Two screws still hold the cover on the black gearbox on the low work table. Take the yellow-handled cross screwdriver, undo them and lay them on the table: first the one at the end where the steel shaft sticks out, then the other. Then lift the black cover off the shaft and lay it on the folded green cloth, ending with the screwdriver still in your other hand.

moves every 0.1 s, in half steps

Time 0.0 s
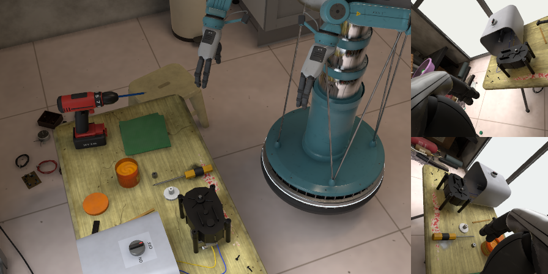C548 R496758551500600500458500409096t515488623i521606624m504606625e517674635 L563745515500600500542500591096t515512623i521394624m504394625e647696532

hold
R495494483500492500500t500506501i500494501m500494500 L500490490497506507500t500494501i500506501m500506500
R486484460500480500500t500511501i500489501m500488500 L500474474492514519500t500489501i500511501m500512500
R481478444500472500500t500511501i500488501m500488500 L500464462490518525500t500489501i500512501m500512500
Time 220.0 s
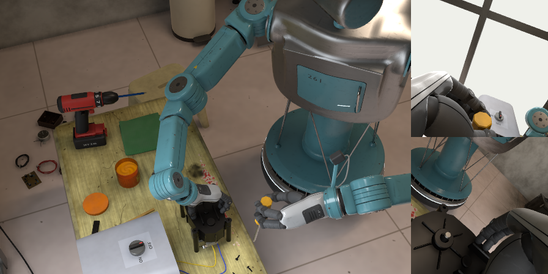C548 R493797452500600500594500534062t515508624i521586626m504585625e480740508 L525730411434549558566500575015t515469624i521442625m504437625e634730433

Rt500505500i500496500
Rt500505500i500496500m500495500
Ri500496500m500495500
Rt500504500i500495500m500495500
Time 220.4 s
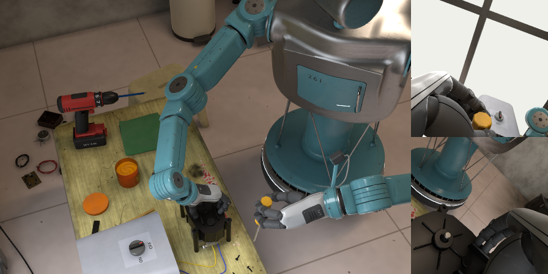C548 R493797452500600500594500534052t515513624i521582626m504579625e480740508 L525730411434549558566500575015t515469624i521442625m504437625e634730433

Rt500504500i500495500m500495500
Rt500504500i500495500m500495500
Rt500499500i500495500m500495500
Ri500495500m499500500
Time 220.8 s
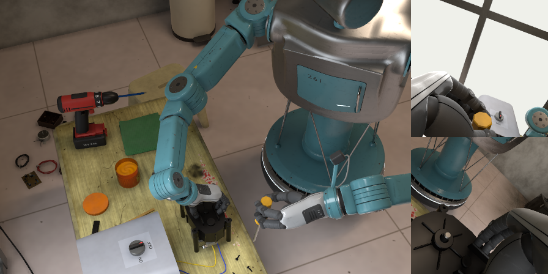C548 R493797452500600500594500534047t515514625i521577626m504574626e480740508 L525730411434549558566500575015t515469624i521442625m504437625e634730433

Ri500494500m500501500
Ri500494500m500501500
Ri500494500
Rt500509499i500495499m500497499
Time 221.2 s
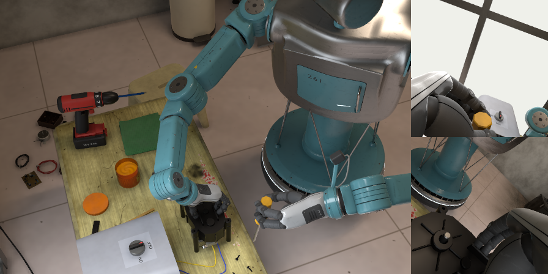C548 R493797452500600500594500534047t515512624i521573626m504575626e480740508 L525730411434549558566500575015t515469624i521442625m504437625e634730433

Rt501519497i499490497m500494498
Rt502529494i499484495m500491497
Ri499483495m500492498
Rt502528494i500482495m500491498
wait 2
R500496500
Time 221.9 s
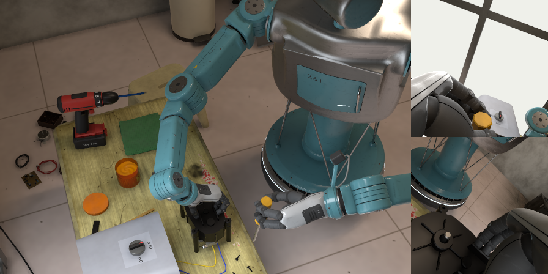C548 R493797452500600500594500534042t515515624i522572625m504573625e480740508 L525730411434549558566500575015t515469624i521442625m504437625e634730433

R500492500
R500488500
R500486500
R501484498
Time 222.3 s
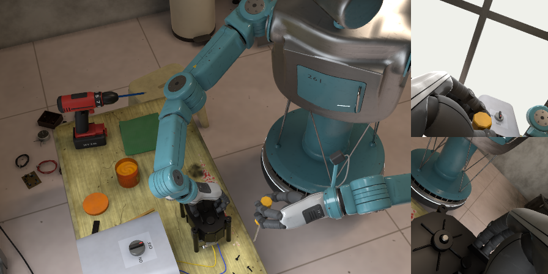C548 R493794452500600500594500534042t515515624i522572625m504573625e479739508 L525730411434549558566500575015t515469624i521442625m504437625e634730433

R501480498
R498478499e492484501
R497478500
R500476500
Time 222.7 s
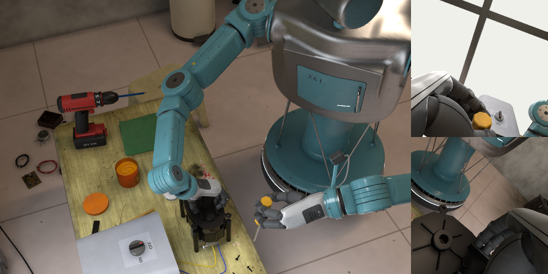C548 R492790452500600500594500534042t515515624i522572625m504573625e477737508 L525730411434549558566500575015t515469624i521442625m504437625e634730433

R500474500
R500472500
R500474500
R502484501
